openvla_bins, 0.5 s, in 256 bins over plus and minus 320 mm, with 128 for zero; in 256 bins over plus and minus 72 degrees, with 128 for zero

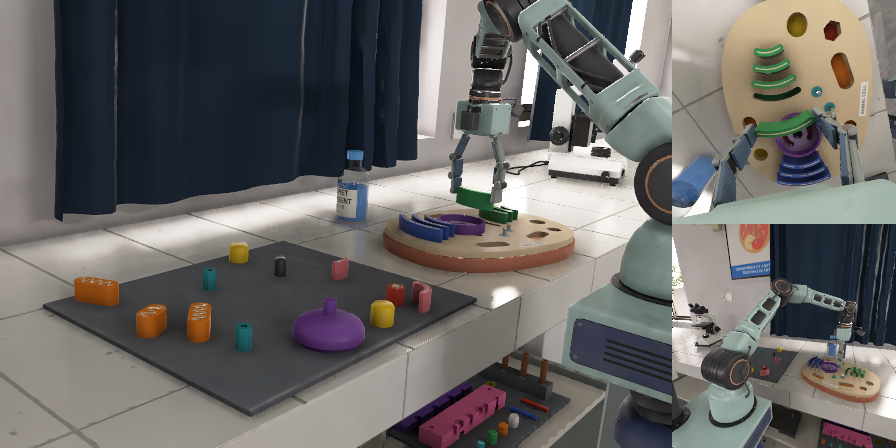R 291 -70 1465, -5 97 25, 64 22 -74, 95. Base. Camera 400, 5 -97 -25

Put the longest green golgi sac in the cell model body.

138 136 141 127 139 131 157 128 128 128
